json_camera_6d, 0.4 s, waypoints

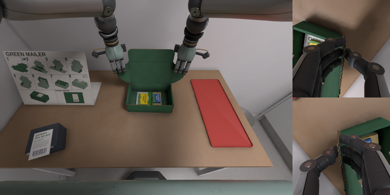R 177 -141 635, -5 59 80, -29 76 -58, 0, tips 0 -9 145, 23 4 146, 0 6 147, -23 7 146. L -138 -144 634, 5 59 81, -27 -77 57, 0, tips 0 12 144, 23 -1 145, 0 -3 146, -23 -4 146. Base. Head 0 52. Camera 1406, 0 -61 -79
{"right": {"position": [0.177, -0.141, 0.635], "rotation": [0.954, 0.264, -0.140, -0.295, 0.762, -0.577], "gripper": 0.000, "thumb": [0.000, -0.009, 0.145], "index": [0.023, 0.004, 0.146], "middle": [0.000, 0.006, 0.147], "ring": [-0.023, 0.007, 0.146]}, "left": {"position": [-0.138, -0.144, 0.634], "rotation": [-0.963, 0.243, -0.119, -0.266, -0.774, 0.575], "gripper": 0.000, "thumb": [0.000, 0.012, 0.144], "index": [0.023, -0.001, 0.145], "middle": [0.000, -0.003, 0.146], "ring": [-0.023, -0.004, 0.146]}, "base": [0.000, 0.000, 0.000], "head": [-0.003, 0.909]}

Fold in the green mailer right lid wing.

{"right": {"position": [0.172, -0.132, 0.629], "rotation": [0.820, 0.482, -0.308, -0.571, 0.655, -0.495], "gripper": 0.000, "thumb": [0.000, 0.010, 0.134], "index": [0.023, -0.004, 0.142], "middle": [0.000, -0.006, 0.142], "ring": [-0.023, -0.002, 0.142]}, "left": {"position": [-0.133, -0.135, 0.627], "rotation": [-0.837, 0.468, -0.283, -0.545, -0.671, 0.503], "gripper": 0.000, "thumb": [0.000, -0.006, 0.135], "index": [0.023, 0.006, 0.141], "middle": [0.000, 0.008, 0.141], "ring": [-0.023, 0.008, 0.140]}, "base": [0.000, 0.000, 0.000], "head": [-0.003, 0.909]}
